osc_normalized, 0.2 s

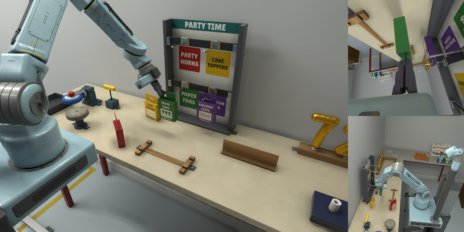R 509 -150 195, 0 -59 -81, 100 -5 3, 1. Camera -190 -647 598, 73 45 -52, 52 -86 -3

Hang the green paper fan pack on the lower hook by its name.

[0.106, -0.026, -0.011, 0.003, 0.004, 0.019, 1.00]
